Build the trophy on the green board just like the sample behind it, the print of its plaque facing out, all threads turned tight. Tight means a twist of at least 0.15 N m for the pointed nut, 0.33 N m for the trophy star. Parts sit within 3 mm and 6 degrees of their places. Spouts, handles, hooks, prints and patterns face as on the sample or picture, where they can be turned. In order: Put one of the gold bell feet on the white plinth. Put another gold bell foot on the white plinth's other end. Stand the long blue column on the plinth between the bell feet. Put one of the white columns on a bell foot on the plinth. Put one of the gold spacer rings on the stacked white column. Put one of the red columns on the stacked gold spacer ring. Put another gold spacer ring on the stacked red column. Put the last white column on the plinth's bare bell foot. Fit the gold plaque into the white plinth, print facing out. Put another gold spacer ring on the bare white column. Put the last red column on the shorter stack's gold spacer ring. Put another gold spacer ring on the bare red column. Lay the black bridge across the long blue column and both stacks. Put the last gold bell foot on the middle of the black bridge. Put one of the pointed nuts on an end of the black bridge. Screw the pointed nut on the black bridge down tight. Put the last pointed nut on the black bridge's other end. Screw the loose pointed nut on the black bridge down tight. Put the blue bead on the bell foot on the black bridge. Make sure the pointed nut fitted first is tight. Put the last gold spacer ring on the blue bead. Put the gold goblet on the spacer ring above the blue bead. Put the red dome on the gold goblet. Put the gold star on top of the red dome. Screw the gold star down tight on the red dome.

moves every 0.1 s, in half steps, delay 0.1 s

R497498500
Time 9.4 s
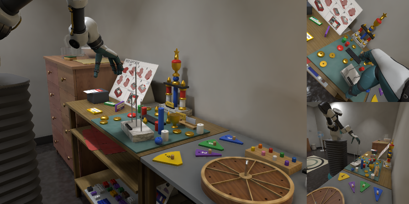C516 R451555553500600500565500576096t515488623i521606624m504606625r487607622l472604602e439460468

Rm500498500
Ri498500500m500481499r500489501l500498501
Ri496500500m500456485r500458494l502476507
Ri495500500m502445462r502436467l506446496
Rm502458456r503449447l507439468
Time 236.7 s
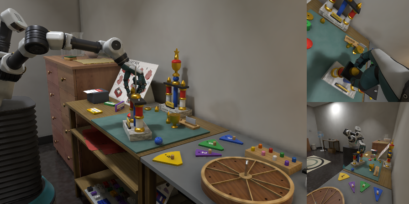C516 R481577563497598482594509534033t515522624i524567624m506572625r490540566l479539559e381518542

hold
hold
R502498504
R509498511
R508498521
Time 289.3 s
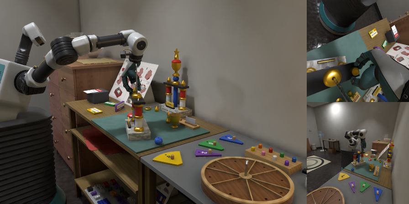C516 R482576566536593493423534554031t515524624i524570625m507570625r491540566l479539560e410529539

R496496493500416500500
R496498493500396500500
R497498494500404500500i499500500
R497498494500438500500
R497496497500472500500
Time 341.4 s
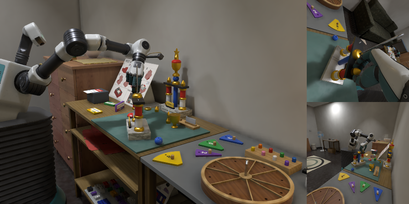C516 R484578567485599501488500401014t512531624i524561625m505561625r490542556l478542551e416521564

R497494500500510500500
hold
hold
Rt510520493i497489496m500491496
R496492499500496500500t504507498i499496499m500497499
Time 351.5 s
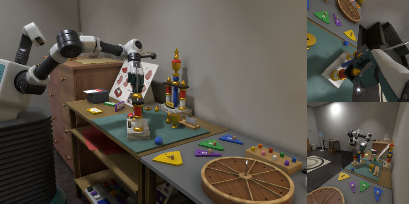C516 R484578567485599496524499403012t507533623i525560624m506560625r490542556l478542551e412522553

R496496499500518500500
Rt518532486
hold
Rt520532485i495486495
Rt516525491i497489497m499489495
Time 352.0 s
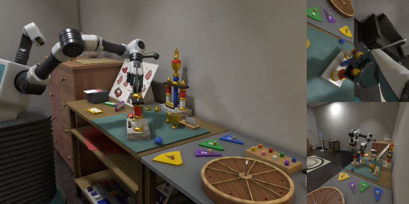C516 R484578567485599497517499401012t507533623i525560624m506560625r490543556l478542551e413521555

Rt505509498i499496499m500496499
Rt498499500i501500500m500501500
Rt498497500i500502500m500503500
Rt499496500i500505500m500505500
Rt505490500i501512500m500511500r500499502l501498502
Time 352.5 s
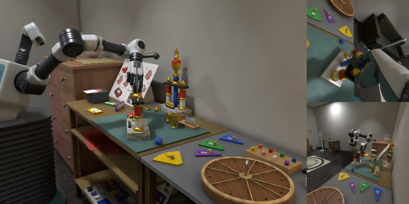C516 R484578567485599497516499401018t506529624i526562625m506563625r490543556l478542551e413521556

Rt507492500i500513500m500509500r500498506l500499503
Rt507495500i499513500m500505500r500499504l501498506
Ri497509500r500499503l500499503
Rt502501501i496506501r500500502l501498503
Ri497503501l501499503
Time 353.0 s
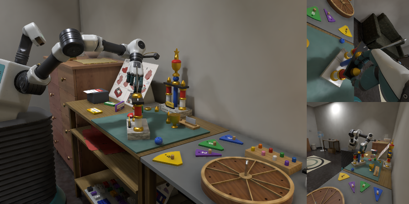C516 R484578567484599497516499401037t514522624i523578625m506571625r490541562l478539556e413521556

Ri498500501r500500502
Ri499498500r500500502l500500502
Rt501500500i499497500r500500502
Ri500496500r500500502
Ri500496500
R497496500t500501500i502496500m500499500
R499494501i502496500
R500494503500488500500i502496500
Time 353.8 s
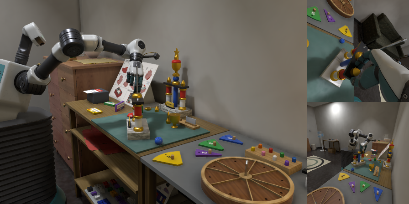C516 R484578567484599497516499401034t515523625i522574625m506570625r490541565l479539559e413521556

R499494501500464500500t500504499i501499500m500499500
R496494502501444499500t500501500i500498500m500500501
R494496500501436499500
R496496502500436500500t500498500
R496498502500436500500
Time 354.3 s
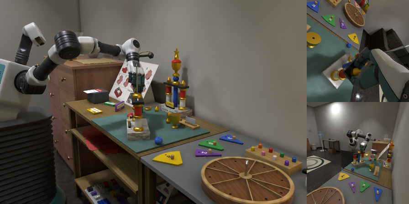C516 R484577567487599492551500414030t515525624i523570625m506570626r490541565l479539559e410527542

R496498502500436500500m500500499
R494498500500436500500
R494496500500450500500
R496496502500472500500
hold
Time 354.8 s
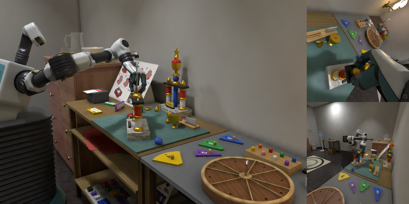C516 R484578567492599486585500448031t515524624i523570625m506570625r490541565l479539559e411548527

hold
hold
Rt500505500i500495500m500496500
hold
R497498500i500495500m500496500
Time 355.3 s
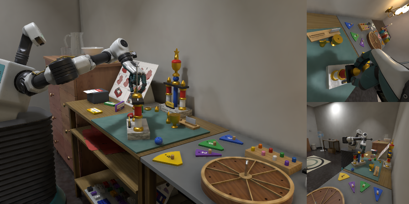C516 R484577567492599486586500449027t515526624i523567625m506568625r490541565l479539559e411548527

Rt500504500i500495500m500496500
Rt500504500i500495500m500496500
Rt500499500i500497500m500496500
Rt500501500m501500500
Rt501511497i499494498m500496498r500500499l500501499
Rt502521493i499489496m500492496r500500497l501501498
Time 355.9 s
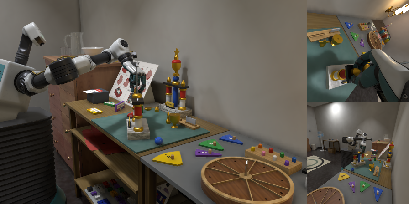C516 R484578567492599486586500449019t515529624i524563626m506563625r490541565l479539559e411548527

Rt503527490i498486495m499488495l501501497
Rr500500497
Ri498486495r500500497l500500498
Rl500500498
Rr500500497l500500498
R497496500500502500500
R497496500500512500500r500501497l500501498
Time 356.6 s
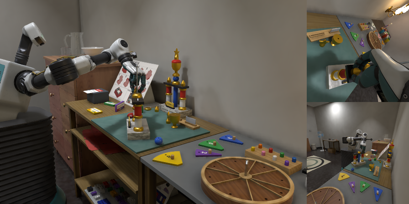C516 R484578567492599486586500449015t515531624i525561625m506562624r490541560l479540554e411548527

R497498500500522500500
R499498499500528500500
R499498499500530500500r500501498l500501498
R499496499500532500500
R497496500500530500500
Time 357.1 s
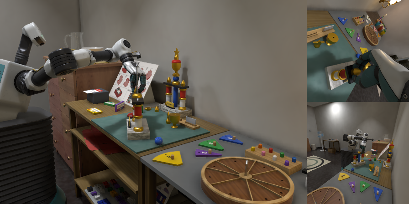C516 R484578567490599488574499433014t513531624i525560625m506562624r490542557l478541552e410535534

R497496500500520500500t507526490r499501499
R496496499
hold
Rt510526490m500489495
hold
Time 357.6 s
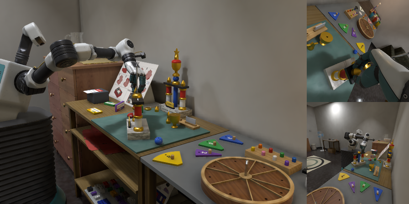C516 R484578567489599489566499425014t511531624i525560625m506562625r490543556l478542551e410531537

R496496499500506500500
R496496499500516500500
R497496497500524500500t511526490i496488496
R497496497500528500500
R496496499501530501500
R496496499501530501500t513527490m499488495
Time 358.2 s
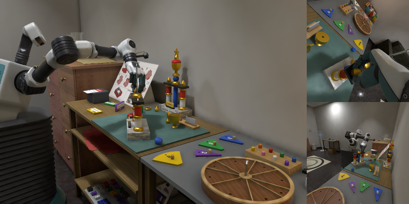C516 R484578567487599491554499416014t511531624i525559625m507562625r490543556l478542551e410526543

R496496499499524501500
hold
Rt515527489
hold
hold
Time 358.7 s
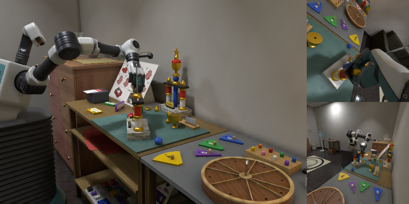C516 R484578567486599493543499410014t511531624i525559625m507563625r490543556l478542551e411524547

R496496499500512500500
R496496499500522500500t516527489
R496496499500530500500
R496496499501530501500
R497496497501530501500
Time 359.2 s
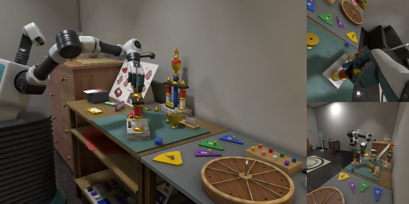C516 R484578567486599495531499405015t514531624i525560625m507563625r490543556l478542551e412522552

R496496499500528500500
R496498499500518500500
hold
Rt506524490i497487495m499487494
R494496500500502500500t497516494m499486494
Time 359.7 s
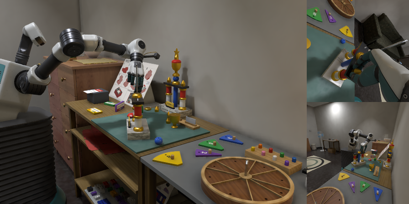C516 R484578567485599497516500401000t529544620i523557624m506561624r490543556l478542551e413521556

Rt490507498m499490496
Ri499490497
Rt491508497
Rt491509497i499489496m500490496
Rt492506498i499492497m500493497r500500501l500500501
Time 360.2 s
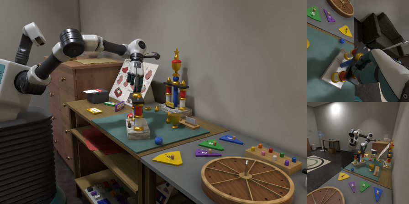C516 R484578567485599497515500401000t528549619i523555625m506556624r490543556l478542551e413521556

Rt490493502i500502499m500502499r500499504l501498502
R496496502t490477505i501513501m500512501r500498508l500499504
Rt489472506i501516501m501515501r500499505l501498505
Rt489473506m501513502
Rt488476503i500510500r500500502l500500502
Rt491486500i499507500m500505500l500500502
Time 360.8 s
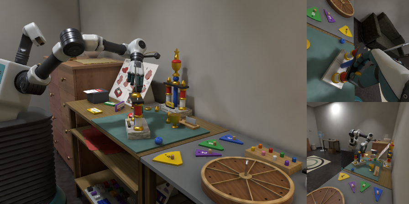C516 R484578568485599497516499401031t517523625i524570625m507570625r490541562l479539556e413521557

Rt498498500m499504500r500500502
Rt502504500i499501500r500500502l501499502
Rl501500502
R497496497i500499501
R499494499i501498501m499504501r500499501
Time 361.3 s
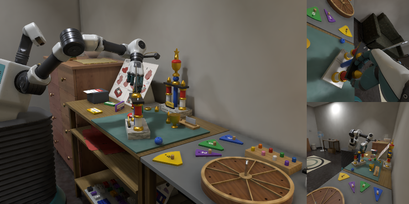C516 R484578567485599497516499401038t514520624i523575625m506571625r490541565l479539559e413521557

R500492503
R502488504i501498500
R499482504m500503500
R496476504m501500499
R496472504m501498499
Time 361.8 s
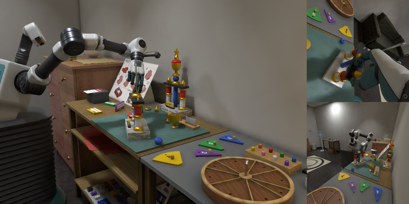C516 R485576568484599497516500401038t514521624i524573626m506575626r490540566l479539560e413520559

R495468506m500497500
R493468504m500498500
R494472503
R496478502
hold
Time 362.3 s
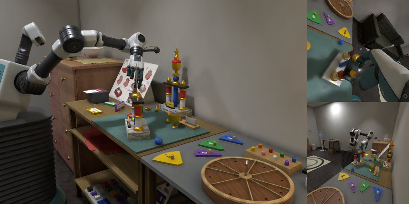C516 R484570569485599497516500401037t514521624i524573626m506573625r490540566l479539560e411517561

R497494500
hold
hold
R510500507500490497500t501497500i500503499m500503500
R522504515501478496500
R529512527503468494500t500498500
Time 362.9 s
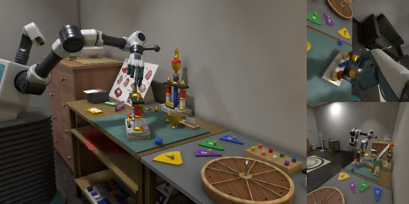C516 R486569570486599497520500402039t515519624i524574625m506574625r490540566l479539560e412517562

R530518536501464493500
R527526547503462491500
R522530553503460491500
R518534557505460491500
R515536558505462491500
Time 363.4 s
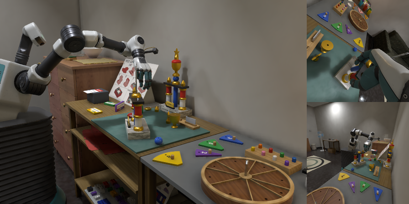C516 R493576580492600495549499413042t515518624i524575625m506575625r490540566l479539560e412517564

R516536559507462493500
R516536559507462493500
R516536559507462493500
R515538558507462493500
R513538559507462496500
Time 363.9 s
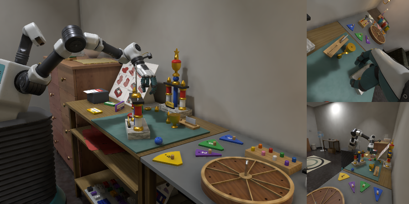C516 R498586595499600498574500433042t515518624i524576625m506575625r490540566l479539560e413518566

R515538560507462496500
R513538562508460494500
R515538560510460495500
R515538560510462495500
R515538560508462497500
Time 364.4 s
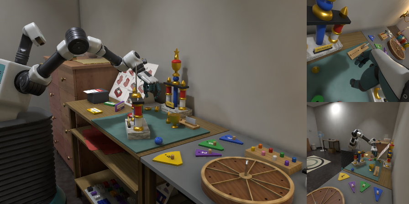C516 R502596610502600504592500461042t515518624i524576625m506575625r490540566l479539560e417521569

R513538562508462497500
R513538562510462498500
R516540562510462498500
R515538560510462498500
R513532553507466498500
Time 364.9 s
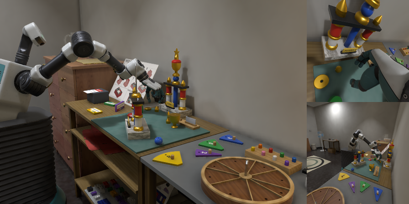C516 R506607626500599512600501493042t515518624i524576625m506575625r490540566l479539560e421525576

R510524542507472498500
R507512525504484498500
hold
hold
R496496499
